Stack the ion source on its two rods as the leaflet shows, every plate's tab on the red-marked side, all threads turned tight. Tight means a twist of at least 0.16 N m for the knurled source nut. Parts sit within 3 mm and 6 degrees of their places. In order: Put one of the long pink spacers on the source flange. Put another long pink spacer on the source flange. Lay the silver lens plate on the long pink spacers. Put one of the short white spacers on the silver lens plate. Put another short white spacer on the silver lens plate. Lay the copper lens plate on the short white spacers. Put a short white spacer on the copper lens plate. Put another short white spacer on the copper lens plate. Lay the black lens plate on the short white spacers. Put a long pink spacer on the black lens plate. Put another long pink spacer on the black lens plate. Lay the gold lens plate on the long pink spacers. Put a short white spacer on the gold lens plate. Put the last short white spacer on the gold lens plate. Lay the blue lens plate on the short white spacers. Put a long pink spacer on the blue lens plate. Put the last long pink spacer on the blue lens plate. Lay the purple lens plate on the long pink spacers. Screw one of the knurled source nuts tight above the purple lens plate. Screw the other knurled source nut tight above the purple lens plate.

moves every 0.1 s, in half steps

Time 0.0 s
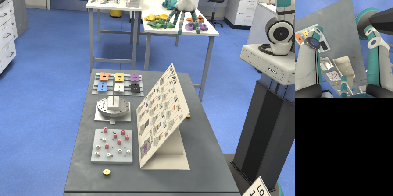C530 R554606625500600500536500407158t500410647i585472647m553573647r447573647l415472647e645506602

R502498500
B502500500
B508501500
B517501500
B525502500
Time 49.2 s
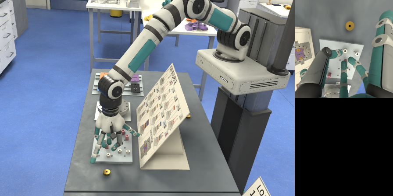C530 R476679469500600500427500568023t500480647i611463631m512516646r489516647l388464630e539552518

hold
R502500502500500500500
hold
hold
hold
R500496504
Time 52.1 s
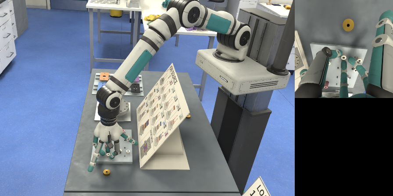C530 R475690470500600500429500570023t500481647i611463631m512516646r489516647l388464630e536560517

Rt500505500r504495499
R502498502t500505500m497496500r504495499
Rt500505500m497496500r504495500
Rt500501500m497496500r500499500
Rt500503498i501500499m499498498r501497498
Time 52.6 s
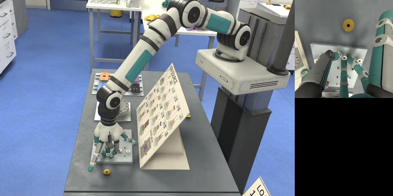C530 R475689470500600500429500570012t500486648i611463631m508512648r492511648l389464631e536560517

Rt500506496i499500500m497496497r503495496l500499500
Rt500509495i496502504m497495496r505494496l504501503
Rt500507496i494502505m497496497r504496497l506502505
Ri495502504l507502505
R502498502i495502504l506502505
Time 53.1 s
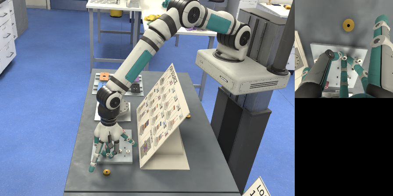C530 R475690470500600500429500570011t500487646i605466636m509511646r493511647l394466635e536560517

R502488502i495502504r503495497l506502504
R502466502i495502503m496496497l506502504
R501444510500504500500i498501502
R500430526500508500500l506502503
R499426550500514500500i497501502l506502503
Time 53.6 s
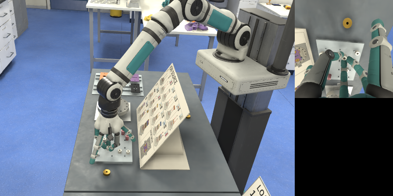C530 R475680472500600500431500572011t500487646i600468640m508511646r493511647l402468641e539552519

R498426570500522500500i498500501l506502503
R499432584500528500500
R501436590500528500500i499500501r504494496l503501502
R500442594500528498500t500507496i498501501m495495497l503501502
R498444596500528498500t500508495m495494496r505493495
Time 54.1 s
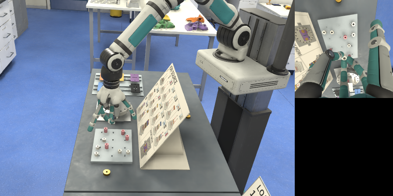C530 R475662493500600500450500586010t500487646i598468641m508511646r493510647l409470644e543535533

R498448598500530500500i500500499
R498450598502530500500t500508496i499500501
R500452600502528500500i497501502
R500452600500528498500
R498454600500528498500i501500499
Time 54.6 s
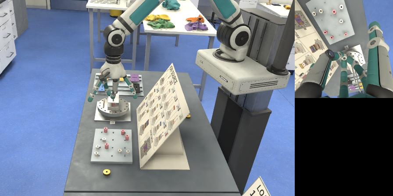C530 R474649520500600499475500597010t500487646i594470644m508511646r493510646l410471645e549523548

R498458602502528500500i501500499
R500466598502524500500
R499472588500518500500i498500501
R498486566500512500500
R500502538i497501501
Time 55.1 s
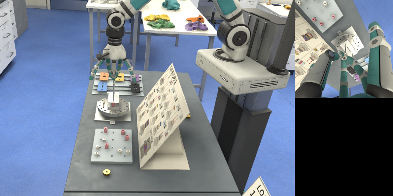C530 R473641542500600499493501600010t500487646i594469643m508511646r493510646l410471645e554518558

R501512516
R502510504
Ri497501501m494495496r505494496
hold
R502498502
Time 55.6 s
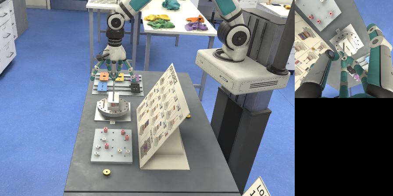C530 R473643545500600500495500600010t500487646i590471644m508511646r493510646l410471645e553519558

hold
hold
R502500502t500512493i501500500m493492494r507491494
R504502502t500513492m492491493r507490493
R504506502
R504508502i499500500r508490493
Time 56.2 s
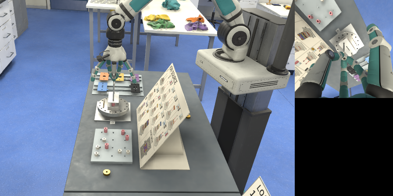C530 R473645545500600500495500600009t500488646i590471645m508511646r493510646l410471645e553519558

R502510500t500508496m494494496r506493495l501501500
R502510500
R502510502
R502510502t500509495
R502508502
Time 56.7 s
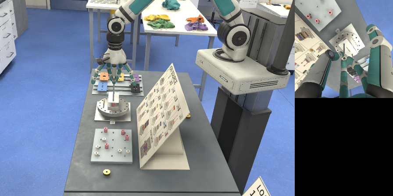C530 R473648545500600500495500600010t500487646i589471645m508511646r493510646l411472645e551520558

R502508502
R502510502
R502510502
R500508500
hold
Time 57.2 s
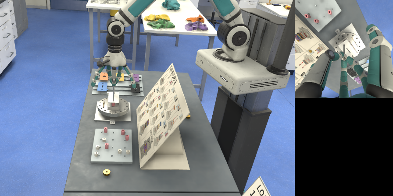C530 R473650545500600500495500600010t500487646i589471645m508511646r493510646l411472645e549521558

R502498502
hold
R502498502
R502508502
R502522500
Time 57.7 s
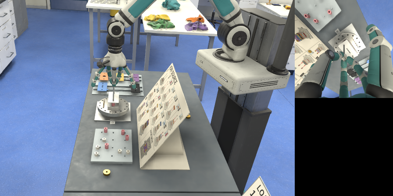C530 R473651545500600500495500600010t500487646i589471645m508511646r493510646l411472645e549521558

R502538502
R500550502
R500556502
R502560502
R502552502
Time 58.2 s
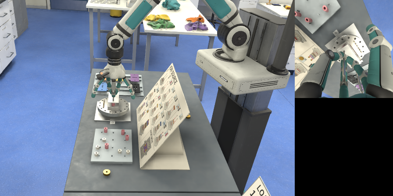C530 R473666545500600500495500600010t500487646i589471645m508511646r493510646l411472645e542528557

R502540502
R502526500t500504498m497497498r503497498
Rt500501500m500501500r501500500
Rt500499500r500501500
R502498502m500501500
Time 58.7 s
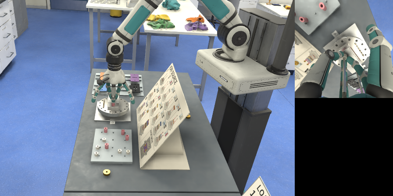C530 R473671545500600500495500600013t500486647i589471645m509512647r492511647l411472645e539531556

Rt500499499m500501499r499500499
Rt500499499i502499499m501501499r499501499l498499499
Rt500495500i503499499m503504500r496504500l497499499
Rt500495500i513496493l488496494
Ri516495491m502502501l487496492
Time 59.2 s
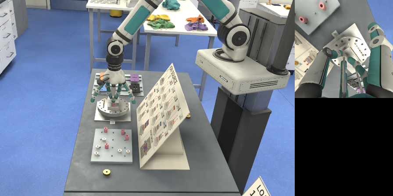C530 R473671545500600500495500600022t500481646i596469642m511516646r489515646l405469642e539531556

Ri515495490r499502500l485495490
Ri512496491l488496491
Ri505498495l491497493
Rl493498494
Ri504499496l496498496
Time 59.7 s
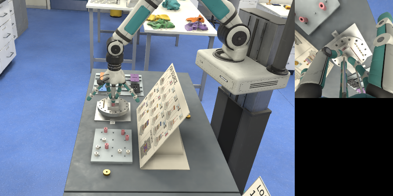C530 R473671545500600500495500600023t500480646i609464632m512516647r489516646l389464631e539531556

hold
R502486502
R502466502
R502436502l499500500
R502410500
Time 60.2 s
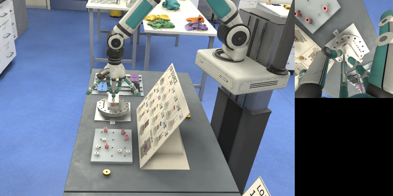C530 R473662545500600500495500600023t500480646i612464630m512516647r489516646l387463629e542527557

R502396500
R502398500
R501418490500502498500
R498450472500508498500
R495484448500518500500
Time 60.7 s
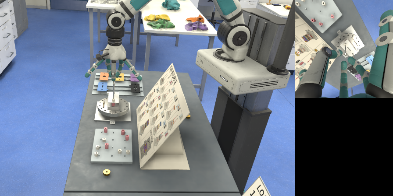C530 R473641541500600500499500600023t500480646i612464630m512516647r489516646l387463629e553518558

R493516421500528500500
R494536407500534500500
R494550405500538500500
R494556407500538500500
R493560411498538500500
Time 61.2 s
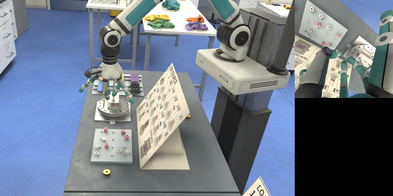C530 R471653516501600501531499595023t500480646i612464630m512516647r489516646l387463629e546526546

R495564414498538502500
R495568418500540502500
R495570422500538502500
R494574430498534502500
R495568446498524502500
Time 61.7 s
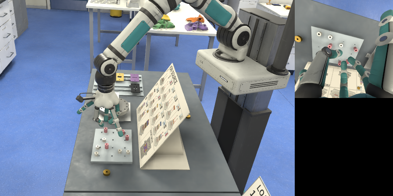C530 R469673494500600501561499579023t500480646i612464630m512515647r489516646l387463629e538542532

R498554472498512500500
R501534490
R500516500
R502504502
hold
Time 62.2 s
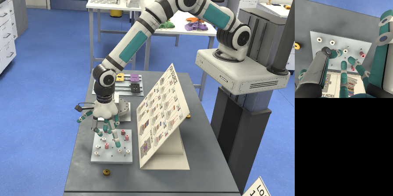C530 R469680492500600500564500577023t500480646i612464630m512515647r489516646l387463629e535549529

hold
hold
R500508506
R499520510
R499532510
R500536508
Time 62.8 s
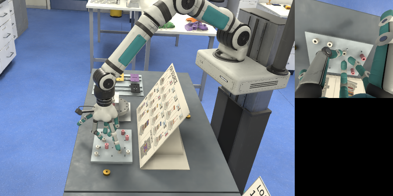C530 R468685493500600500563500577023t500480646i612464630m512515647r489516646l387463629e533551529

R502532504
R502522504500500502500
R502510502
hold
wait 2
R500498502t500503500m498497500r502498500
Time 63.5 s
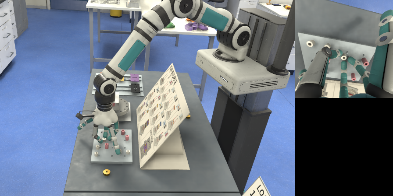C530 R469690493500600500564500577023t500480646i612464630m512515647r489516646l387463629e532554528

Rt500505500m497496500r503496500
Rm497496500
Rt500505500m496496500r503496500
Rt500505500m496496500r503496500
Rt500505500m496495499r503496500
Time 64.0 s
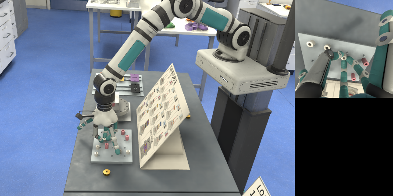C530 R468690493500600500564500577012t500486647i612464630m508511648r492512647l387463629e532554528

Rt500502499m498497498r501498499
Rt500505496i498500502m497495496r503496496l502501501
Rt500508495i495502504m495493495r504494495l505502504
Rt500509494i494502505m495493495l506502505
Ri494502505m495494496l506502505
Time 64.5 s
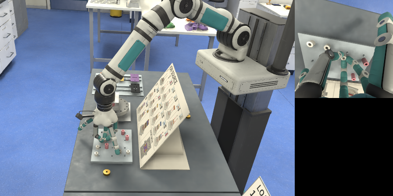C530 R468690493500600500564500577010t500487646i608465633m508510647r492511646l391465632e532554528

Rt500508495i494502505l506502505
R502488502i494502505l506502505
R502466502i494502504r504494496l506502504
R502440508i494502504l506502504
R501416516i493502504l507502504
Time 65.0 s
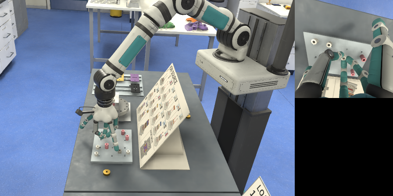C530 R469683493500600500563500577010t500487646i600468639m507510647r492511646l400468639e534550529

R502404532500498500500i493502504l507502504
R505404550500496498500i493502504l507502504
R506412566500494498500i494502503l507502504
R503420576
R505428582500496500500
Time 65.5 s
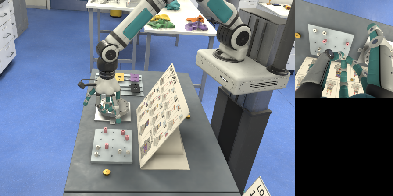C530 R469659507500600500561500579010t500487646i591470644m507510647r492511646l409470645e542533540

R507434589500496500500
R506440593500496500500
R506444597502496498500
R506450599502494498500
R506456601
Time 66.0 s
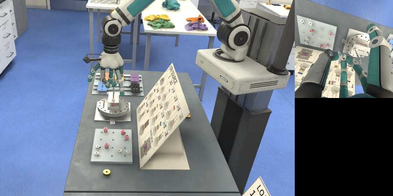C530 R470644532500600500557500582010t500487646i590471645m507510647r492511646l411471645e550521553

R508462605500496500500
R508470607500496500500
R506482601502496500500
R505498590
R506516566502498498500
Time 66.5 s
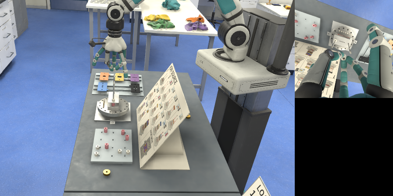C530 R471638558499600500555500584010t500487646i590471645m507510647r492511646l411471645e555517564

R504530536
R503528514500500500500
R502514504
R502504500
hold
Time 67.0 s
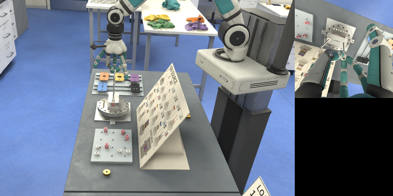C530 R472643563500600500554500584010t500487646i590471645m507510647r492511646l411471645e553518565

hold
hold
hold
Rt500509495m494493494r505493495
R502500502t500512493m492491493r507491494
R502504502r507490494
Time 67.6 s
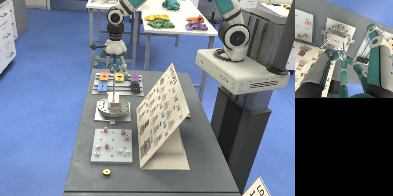C530 R472644563500600500554500584009t500487646i590471645m507510646r492511646l411471645e552519565

R502508502t500513493
R502510502i499500501
R502508500
R502508500r507490493
R502510500
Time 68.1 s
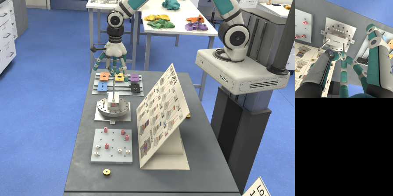C530 R472647563500600500554500584009t500487646i589471645m507510646r492511646l411471645e551519565

R502510502
R502510502
R502510502
R502510500
R502508500
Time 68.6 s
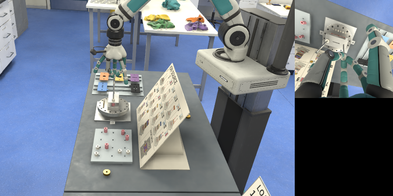C530 R472650563500600500554500584009t500487646i589471645m507510646r492511646l411471645e549521565

hold
R502500502
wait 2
R502514500
R502532500
R502546500
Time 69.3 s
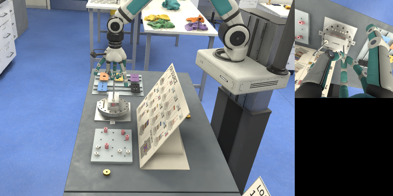C530 R472654563500600500554500584009t500487646i589471645m507510646r492511646l411471645e547522565

R502554502
R502558502
R502556502
R502546500
R502534500t500510495m495493496r505492495
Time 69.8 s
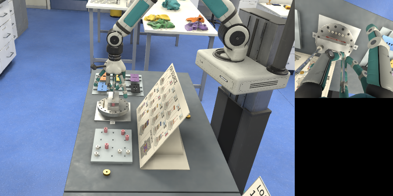C530 R472668563500600500554500584009t500487646i589471645m507510646r492511646l411471645e539529565

R502518500t500503498m498498498r502497498
Rt500499500m500501500r500501500
hold
Rm500501500r499501500
Rt500499500
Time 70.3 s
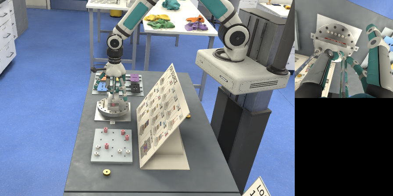C530 R472671563500600500554500584013t500485647i589471645m508511647r492512647l411471645e538531565

Rt500497499m502502499r498502499
Rt500495499m503503499r497503499
Rt500497500i502500499r498503500l498500499
Ri511496493m502503501l489496494
Rt500499501i516495490l485495491
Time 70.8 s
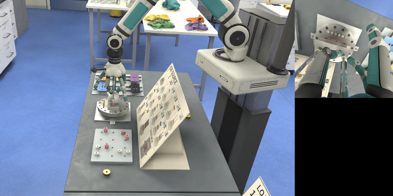C530 R472671563500600500554500584021t500481646i591470644m511514646r489515646l408470644e538531565

Ri516495489l486495491
Ri512496491l489497492
Ri509497493l490497492
Ri506498495
R502496502i504499497l495498496
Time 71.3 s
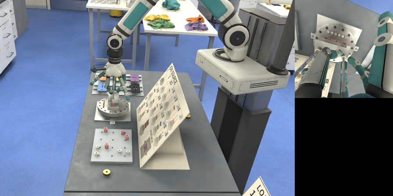C530 R472671563500600500554500584022t500481647i611464631m511515647r489515646l389464631e538531565

R502478502
R502454500i501500499
R502424500l498500498
R502404500t500498500m501502500r499502500
R502394502t500495500i503499497m503504500r497504500l498499498
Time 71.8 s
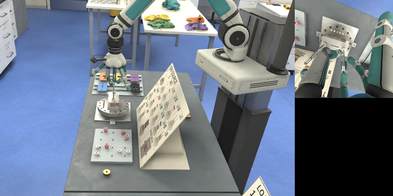C530 R472656563500600500554500584023t500480647i610464632m511516647r489516646l389464631e546523565

R500400504t500492500m505507500r495507500l497499497
R497420522500506500500t500490500i504499496m507509500r493509500
R491446544500512500500t500489500i503499497m507510500r493510501l499500499
R484476571500522498500t500491500m506508500r494508501l499500499
R478500593500530498500
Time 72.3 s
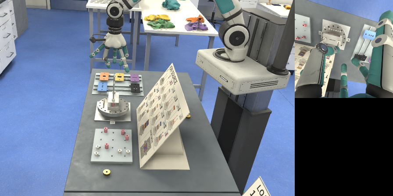C530 R470638572500600500562500579050t500467647i611464631m519526646r481527647l389464631e554518569

R476520603500534500500l498499498
R478532603500536500500
R478538601500536500500
R478542599502536500500l499500499
R478546597502536502500
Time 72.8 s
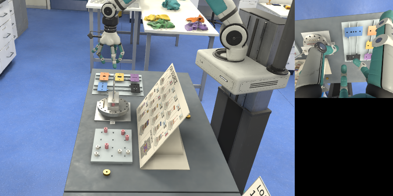C530 R463647599501600499584500554055t500464647i612464630m521529647r479529647l387463629e544526580

R480550595502536502500
R480552595502536500500
R480554593502536500500l498499498
R481558589500536502500
R481560587500536502500
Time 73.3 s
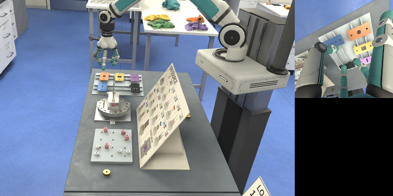C530 R456662624500600499597500523055t500464647i612464630m521529647r479529647l388464630e534541594

R481564581502532502500l500500499
R484564571502526502500
R491554546502514502500
R497542522
R500522504l500500501
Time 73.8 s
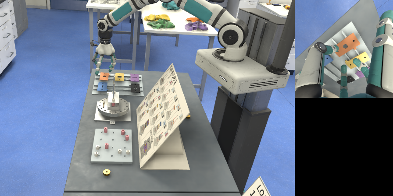C530 R452678640500600499600500504055t500464647i612464630m521529647r479529647l388464629e529558603

R502508498502500500500
R502500498l500500501
hold
hold
Rl499500499
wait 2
R502496496
